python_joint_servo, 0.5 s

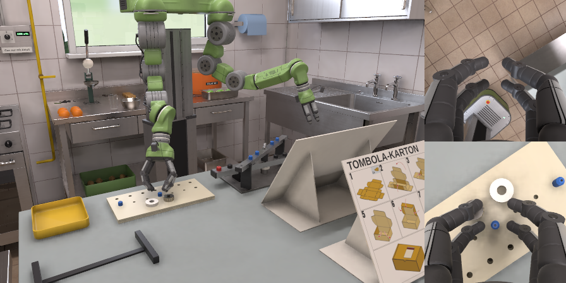R joints 27 -21 55 66 147 85 -96, 498 -455 53, 35 -35 -87, -70 -71 0, 33, tips 18 -24 147, 18 25 146, -18 25 146, -18 -24 147. L joints 23 -24 76 57 137 111 -105, 499 408 139, 24 24 -94, 71 -70 1, 17, tips 18 16 146, 18 -17 147, -18 -16 147, -18 17 147. Torso joints 848. Base. Camera 1433 -992 554, -73 61 -31, 64 77 -1
right.servo_j([0.477, -0.370, 0.953, 1.156, 2.557, 1.476, -1.681])
right.gripper.move(0.033)
right.move_thumb(0.018, -0.024, 0.147)
right.move_index(0.018, 0.025, 0.146)
right.move_middle(-0.018, 0.025, 0.146)
right.move_ring(-0.018, -0.024, 0.147)
left.servo_j([0.399, -0.418, 1.335, 1.000, 2.389, 1.937, -1.831])
left.gripper.move(0.017)
left.move_thumb(0.018, 0.016, 0.146)
left.move_index(0.018, -0.017, 0.147)
left.move_middle(-0.018, -0.016, 0.147)
left.move_ring(-0.018, 0.017, 0.147)
torso.move(0.848)
base.move(0.000, 0.000, 0.000)

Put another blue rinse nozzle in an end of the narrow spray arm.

right.servo_j([0.473, -0.372, 0.955, 1.158, 2.553, 1.479, -1.678])
right.move_ring(-0.018, -0.024, 0.146)
left.move_middle(-0.018, -0.017, 0.147)
